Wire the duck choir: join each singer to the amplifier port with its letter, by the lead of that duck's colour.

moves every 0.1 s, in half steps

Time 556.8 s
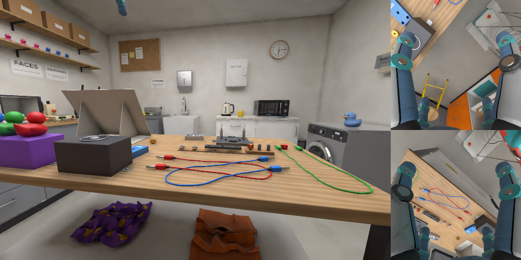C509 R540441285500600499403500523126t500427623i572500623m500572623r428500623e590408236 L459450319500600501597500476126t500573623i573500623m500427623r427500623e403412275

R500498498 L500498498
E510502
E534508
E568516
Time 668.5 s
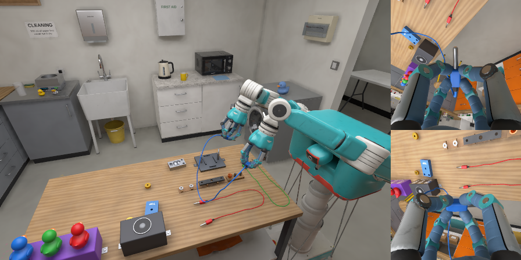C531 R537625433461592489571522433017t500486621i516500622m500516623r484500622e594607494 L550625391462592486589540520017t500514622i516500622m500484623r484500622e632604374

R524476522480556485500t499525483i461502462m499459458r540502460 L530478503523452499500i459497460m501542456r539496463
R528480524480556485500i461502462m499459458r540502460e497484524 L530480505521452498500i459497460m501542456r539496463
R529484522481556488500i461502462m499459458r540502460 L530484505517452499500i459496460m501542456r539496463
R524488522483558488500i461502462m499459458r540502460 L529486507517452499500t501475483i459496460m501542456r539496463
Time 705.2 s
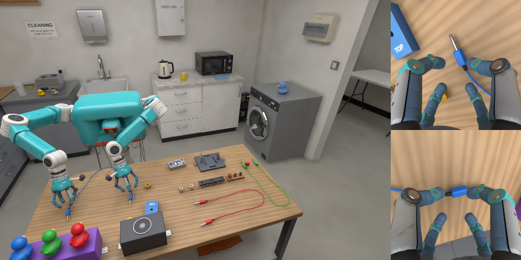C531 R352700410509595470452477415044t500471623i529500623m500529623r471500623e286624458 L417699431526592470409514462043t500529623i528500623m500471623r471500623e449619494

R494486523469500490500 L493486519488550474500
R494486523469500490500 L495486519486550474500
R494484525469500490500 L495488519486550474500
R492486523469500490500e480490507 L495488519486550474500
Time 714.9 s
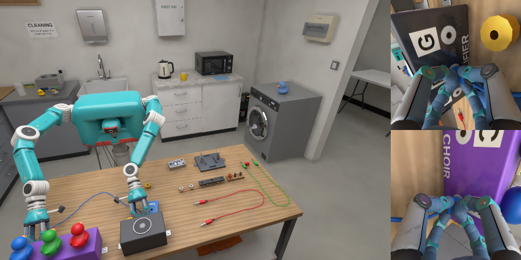C531 R350703361527563427450445433003t500487620i506500616m500504615r483500622e296640454 L441702389530559425428565523003t500513620i506500616m500497615r483500622e446636490

Rt500499500i501500500m500501500r499500500 Lt500501500i501500500m500499500r499500500
Rt500498500i502500500m500502500r498500500 Lt500502500i501500500m500498500r498500500
Rt500497500i502500500m500503500r498500500 L498498500t500503500i502500500m500497500r498500500
Rt500496500i502500500m500503500r497500500 Lt500504500i502500500m500497500r498500500
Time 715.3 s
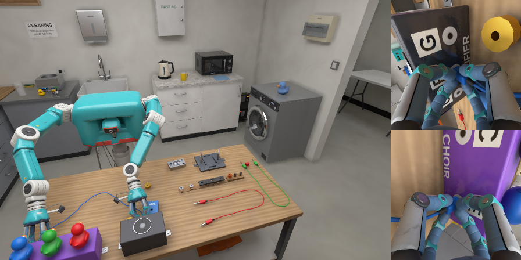C531 R350702361527563427450445433009t500484621i510500617m500507616r479500623e296640454 L441702389529559425428565523009t500516621i510500617m500494616r479500623e446636490

R500498502t500493501i508500503m500511504r496500500 Lt500507501i508500503m500489504r496500500
Rt500491502i511500504m500513505r495500500 Lt500506502i511500505m500486506r496500500
Rt500494502i511500505m500513506r497500500 Lt500505502i511500505m500486506r496500500
Ri509500503m500510504r499500500 Li509500504m500490504r499500500
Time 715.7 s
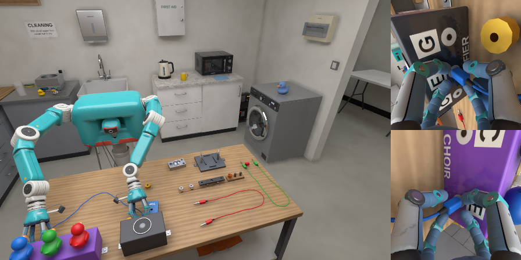C531 R350703361527563427450445433030t500476622i520500621m500519621r475500623e296640454 L441702389529559425428565523029t500523623i520500622m500480621r475500623e446636490

R499494504i506500502 Lt500502501m500494502
R495486513m500504501 L499492506
R492476523i502500501e481466503 L497488512i502500501m500498501
R489466526e476460504 L497486514i502500500
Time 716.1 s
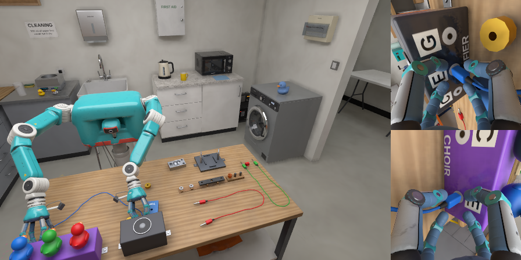C531 R349700364527563427450445433035t500475623i524500623m500524623r475500623e294636455 L440701390529559425428565523034t500524623i524500623m500476623r475500623e446634490

R491454529e471456507 L497486514
R487434536e462442513 L495484513
R485416546500498502500e454432519 L493484513
R489424553499490512500e463430524 L495482513
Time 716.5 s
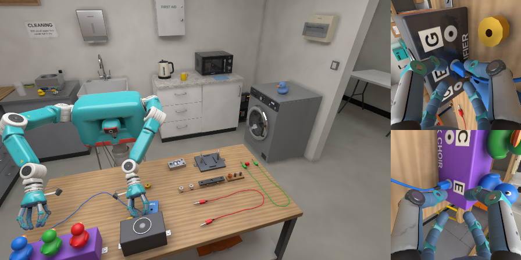C531 R346685372527563427452444433036t500475623i525500623m500524623r475500623e285624458 L439699392530559425428565523035t500524623i525500623m500476623r475500623e447631491

R495442552501482523500e480438522 L497478512
R499464545501472537500 L495478513
R501476537499466547500 L494474517
R503482538498462551500 L493464519
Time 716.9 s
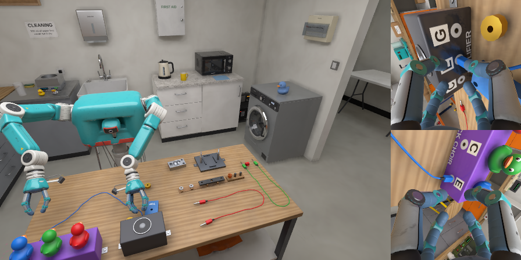C531 R346679382523570432485434426036t500475623i525500623m500524623r475500623e283612462 L438694395530559425428565523035t500524623i525500623m500476623r475500623e449626492

R504486540500462551500 L492458523
R506486543500462551500 L490458524
R506486543500462551500e521468515 L490460524500502500500
R504486542498462551500e523468516 L487464526502506500500e508460518
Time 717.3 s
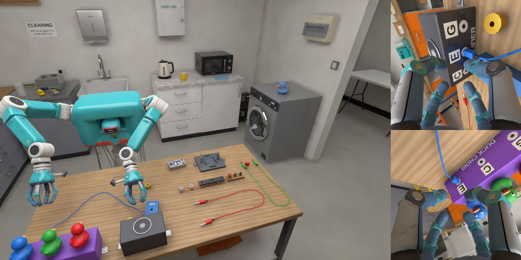C531 R347677390513577437532437430036t500475623i525500623m500524623r475500623e287606465 L436686400529559424428565524035t500524623i525500623m500476623r475500623e451618495

R504488542498462551500e521472514 L486466530502510500500
R505488545500462551500e521474514 L484468531502512500500
R505488545500462551500e525474515 L484472531502514500500
R506488543498462551500e523476514 L484476533502518500500
